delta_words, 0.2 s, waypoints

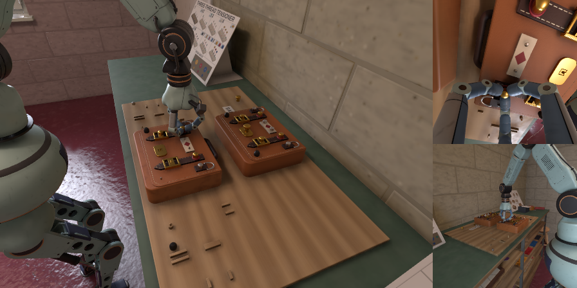R -84 428 587, 0 100 0, -99 0 -17, 8, tips 0 -12 132, 10 6 132, -10 6 132. Base. Camera 503, 2 63 78, 100 -3 0

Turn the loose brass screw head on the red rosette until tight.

R right 1 up 1 away 1 ccw 2 close 8t500504497i495497497m504496497 B500500500
